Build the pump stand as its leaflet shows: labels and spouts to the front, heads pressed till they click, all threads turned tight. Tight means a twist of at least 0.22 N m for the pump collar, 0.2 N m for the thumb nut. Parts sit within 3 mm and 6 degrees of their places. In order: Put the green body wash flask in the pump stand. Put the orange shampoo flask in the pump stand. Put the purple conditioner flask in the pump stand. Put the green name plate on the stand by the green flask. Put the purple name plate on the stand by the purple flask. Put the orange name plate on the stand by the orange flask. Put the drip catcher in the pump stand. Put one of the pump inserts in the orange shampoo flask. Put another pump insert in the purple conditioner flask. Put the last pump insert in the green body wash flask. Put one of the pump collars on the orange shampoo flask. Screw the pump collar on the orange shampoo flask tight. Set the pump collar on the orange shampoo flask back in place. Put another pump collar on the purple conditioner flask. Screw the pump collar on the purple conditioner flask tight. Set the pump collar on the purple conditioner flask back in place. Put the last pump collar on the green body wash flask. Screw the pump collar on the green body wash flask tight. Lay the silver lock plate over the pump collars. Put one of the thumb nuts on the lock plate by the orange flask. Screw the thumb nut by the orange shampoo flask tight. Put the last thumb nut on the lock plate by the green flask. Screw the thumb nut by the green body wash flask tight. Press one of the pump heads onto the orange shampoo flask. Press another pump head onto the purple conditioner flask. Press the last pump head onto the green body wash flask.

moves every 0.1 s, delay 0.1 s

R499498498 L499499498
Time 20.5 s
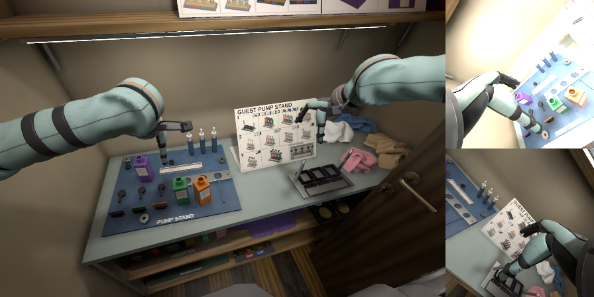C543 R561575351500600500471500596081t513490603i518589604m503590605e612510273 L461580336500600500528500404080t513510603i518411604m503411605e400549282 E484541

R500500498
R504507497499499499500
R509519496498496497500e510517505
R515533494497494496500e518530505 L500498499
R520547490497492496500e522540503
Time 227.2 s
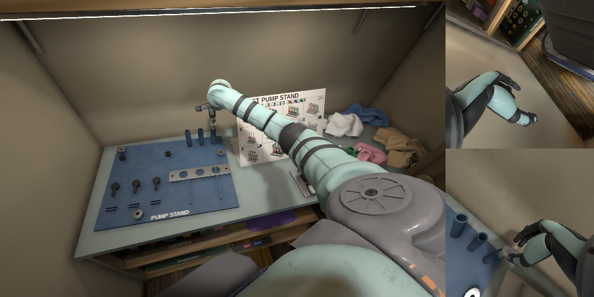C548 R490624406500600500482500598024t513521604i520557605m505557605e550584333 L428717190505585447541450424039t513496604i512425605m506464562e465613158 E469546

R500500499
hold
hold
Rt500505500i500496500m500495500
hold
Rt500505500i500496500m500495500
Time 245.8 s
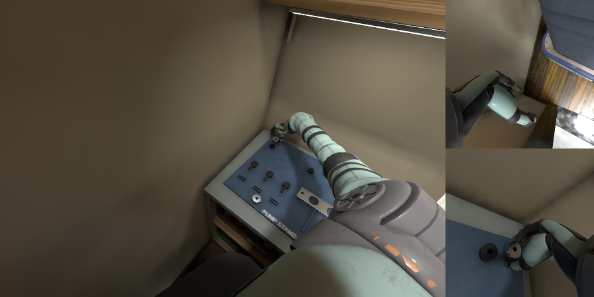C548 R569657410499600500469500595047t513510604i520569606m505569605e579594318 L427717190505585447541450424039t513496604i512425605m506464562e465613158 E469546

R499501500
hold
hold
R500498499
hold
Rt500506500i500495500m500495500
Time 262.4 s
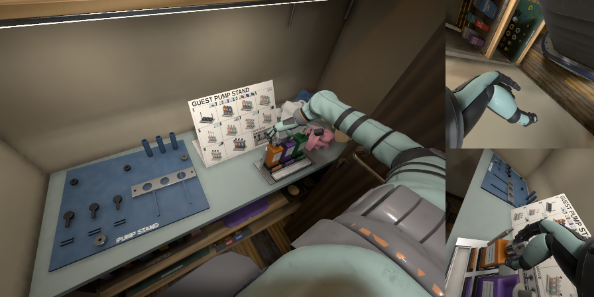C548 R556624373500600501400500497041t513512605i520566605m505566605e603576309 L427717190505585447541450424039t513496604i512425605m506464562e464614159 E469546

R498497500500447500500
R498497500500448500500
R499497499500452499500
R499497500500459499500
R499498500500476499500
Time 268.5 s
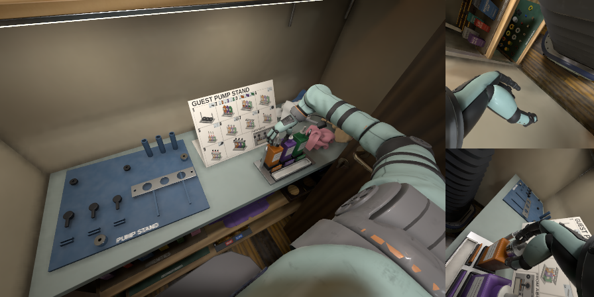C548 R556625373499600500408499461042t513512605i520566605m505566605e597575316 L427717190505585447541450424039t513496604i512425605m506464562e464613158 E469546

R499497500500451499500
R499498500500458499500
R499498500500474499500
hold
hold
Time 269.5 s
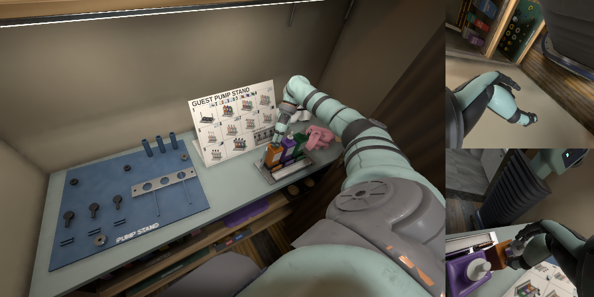C548 R556624373500600500446500416036t513515605i520564605m506564605e586573326 L427717190505585447541450424039t513496604i512425605m506464562e465613158 E469546

R499499499500501500500t500505500i500495500m500495500
R499498499500502500500t500504500i500495500m500495500
R499498499500502500500t500499500i500495500m500499500
R499498499500505500500i500495500
R499499499500510500500t500507499i500499500m500496499
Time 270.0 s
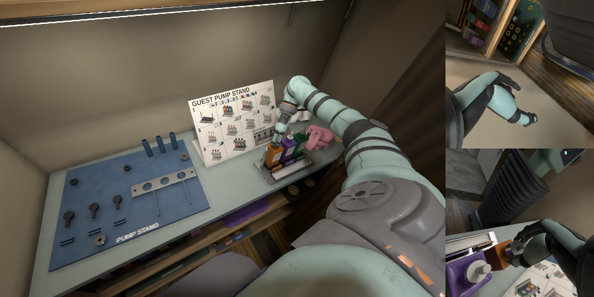C548 R555624373499600500442500418030t513516605i520558606m506560606e587574325 L427717190505585447541450424039t513496604i512425605m506464562e465614158 E469546

R500499500500523500500t501514497i500498499m500494498
R500499499500536500500
R500498499500545500500i499496499m499494498
R500498499500550500500t502513497i499495499m499492498
R499499499500552501500t502514496i499494498m499491497e533499465
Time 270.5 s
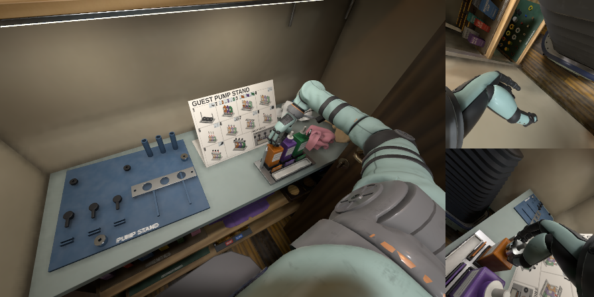C548 R556624373501600500404501474027t513520604i520559605m505560606e600574314 L427717190505585447541450424039t513496604i512425605m506464562e464613158 E469546

R499498499501552501500t502516496i499493498m500490497
R500498500501552500500
R499499500500553500500e523479475
R499499499501551501500
R498499499501548501500e510477491
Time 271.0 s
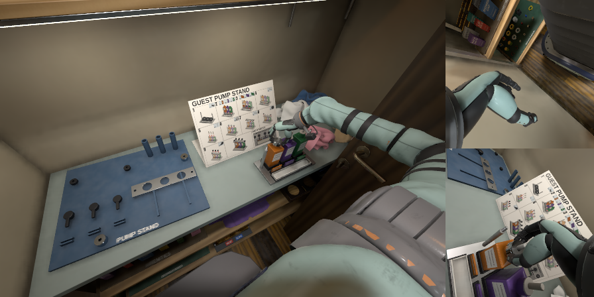C548 R556624373501600500425501566026t513520604i520558605m506559605e613564300 L427717190505585447541450424039t513496604i512425605m506464562e464613158 E469546

R497500498500548501500e503498495
R498500499500551500500
R499499501501553500500e491527505
R500499501501553500500
R500499501500553499500
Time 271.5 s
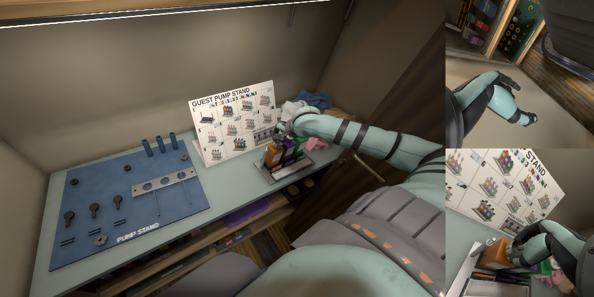C548 R556625373499600500510501600026t513520604i520558605m506559605e610572302 L427717190505585447541450424039t513496604i512425605m506464562e464614159 E469546

R499499500500553499500
R498499500500548499500
R498499500500542499500
R499498500500527498500
R499498500
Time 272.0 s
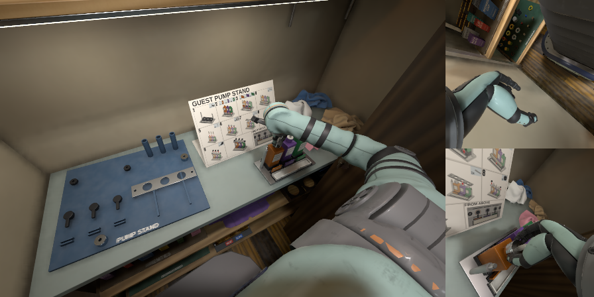C548 R556625373499600501578500563026t513520604i520558605m506559605e597582313 L428717190505585447541450424039t513496604i512425605m506464562e465614158 E469546

R499498499500502499500t501512497i499496499m500493497
Rt501511498m500493498
hold
Rt501510498i500496499m499494498
Rt501504499i500499500m500498499
R499499500500499500500t500500499i500501500m500501500
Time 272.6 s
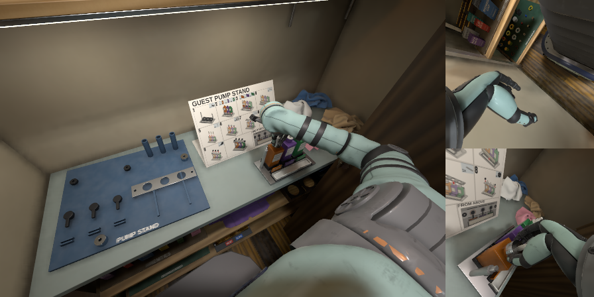C548 R556625373500600501579500561028t513519604i520558605m505560605e597582313 L427717190505585447541450424039t513496604i512425605m506464562e465614158 E469546

R499499500500496500500t500499500i500501500
R499498499500493500500t500499500i500502500m500502500
R500498499500481500500t500498500i500502500m500502500
R500499499500467500500t500496500i500505500m500504500
R500498499500456500500t500495500i500505500m500504500
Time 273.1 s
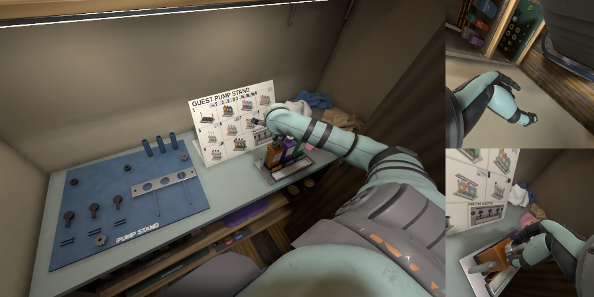C548 R556625373500600500558500582034t513516604i520562605m506563605e602580309 L427717190505585447541450424039t513496604i512425605m506464562e465614158 E469546

R500498499500450500500t500497500
R499498500500447500500
R499498500500447501500
R499498500500448501500e513474489
R499498500501450501500
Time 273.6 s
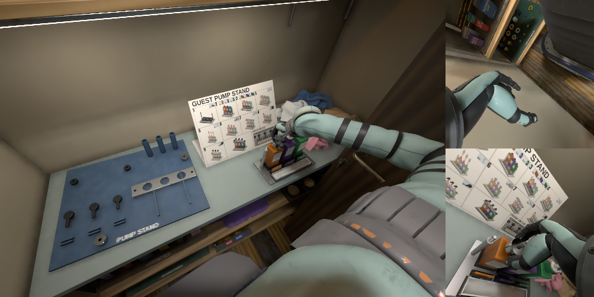C548 R555625373501600499465501594040t513513604i520566605m506566605e613565300 L427717190505585447541450424039t513496604i512425605m506464562e464614159 E469546

R500498501501452501500
R500498502500453501500
R499497502500451501500
R498498501500449501500
R498498500500448501500
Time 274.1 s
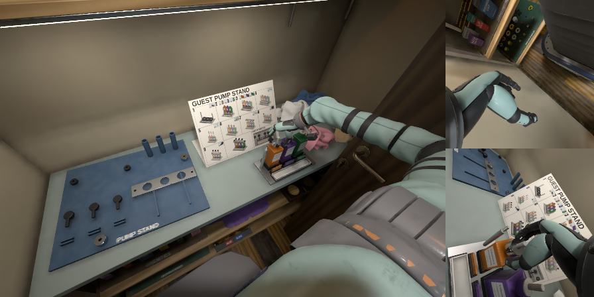C548 R556625373500600500404500529040t513513604i520566605m506566605e609570304 L427717190505585447541450424039t513496604i512425605m506464562e464614159 E469546

R498498500500447500500
R497498500500446500500
R498498499499446499500
R499498499499450499500
R499497500500455499500
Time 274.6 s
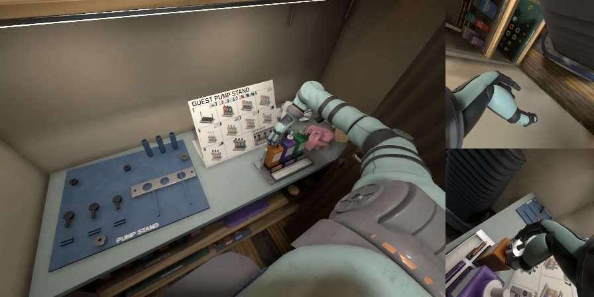C548 R556625373499600500423499436040t513513604i520566605m506566605e592574321 L427717190505585447541450424039t513496604i512425605m506464562e464614158 E469546

R499497500500465499500
R499498500500483499500
hold
hold
R500498499500500499500
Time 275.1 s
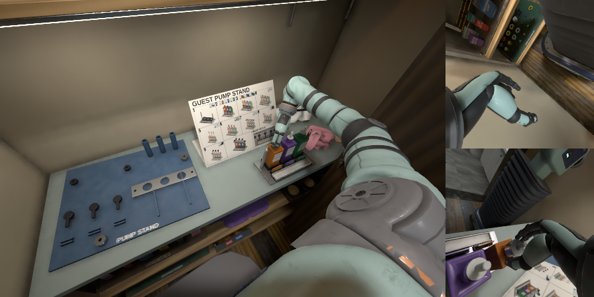C548 R555625373499600500447500415040t513513604i520566605m506566605e585573326 L427717190505585447541450424039t513496604i512425605m506464562e465614158 E469546

hold
R499498499t500506500i500495500m500495500
R499498499500501500500
Rm500495500
R499498499500501500500t500504500i500496500m500495500
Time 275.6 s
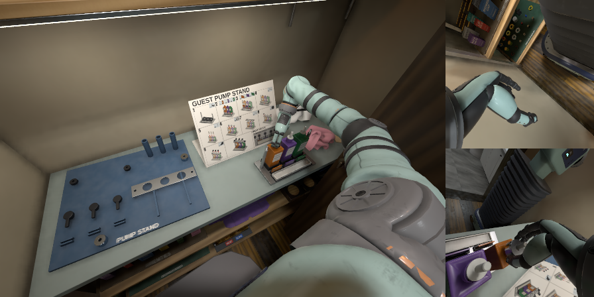C548 R556625373499600500446500416031t513518604i520561605m506561605e586573326 L427717190505585447541450424039t513496604i512425605m506464562e465614158 E469546

R499498499500502500500t500499500i500496500m500494500
Rt500501500i500501500m500499499
R500499499500503500500t500508499i499499500m500497499
R499499499500506500500t501516497i499495499m499495498
R499498499500515500500t501517496i499493499m499493498
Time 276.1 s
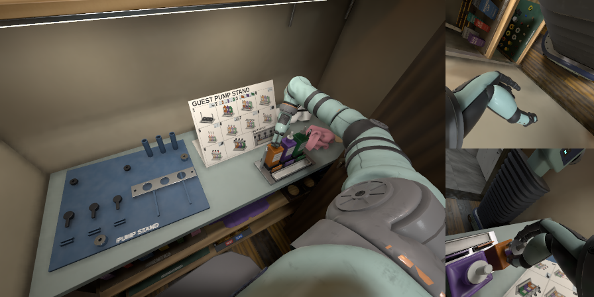C548 R556625373499600500441500419028t512519604i520560605m505560605e587573325 L427717190505585447541450424039t513496604i512425605m506464562e465614158 E469546

R499498499500528500500t502517496i499492498m500491497
R500499499500540500500m500490497
R500499499500548500500i499492498
R500498499500551500500
R500499499501552501500e533495465
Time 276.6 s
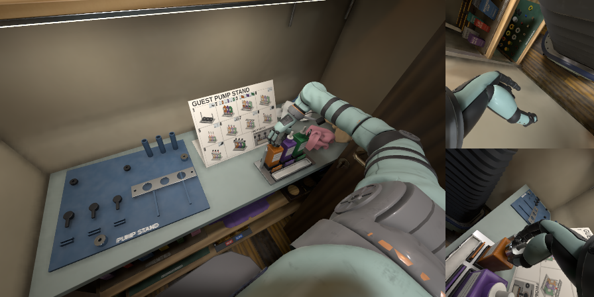C548 R555625373501600500402501482027t512520604i520559605m505559605e601573313 L427717190505585447541450424039t513496604i512425605m506464562e464614158 E469546

R499499499501552501500
R500499499500552500500
R500499500500551500500
R499499500501549500500e512466491
R497500498501546501500e507487492
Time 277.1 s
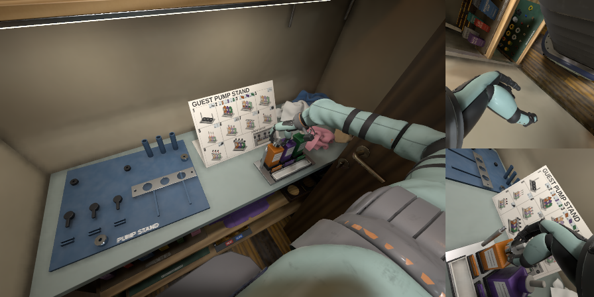C548 R556625373501600499429501570027t512519604i520559605m505559605e613560302 L427717190505585447541450424039t513496604i512425605m506464562e464614159 E469546

R497500498500547501500e502514493
R499499499500551500500
R500499501501554500500
R499499501501554500500
R499499501501553499500
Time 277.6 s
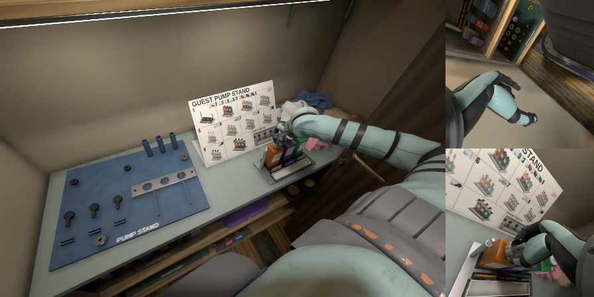C548 R556625373498600499516501599027t512519605i520559605m505559605e610571303 L427717190505585447541450424039t513496604i512425605m506464562e464614159 E469546

R499499500500552499500
R498499500500547499500
R498499500500538498500
R499498500500521498500
R499498500
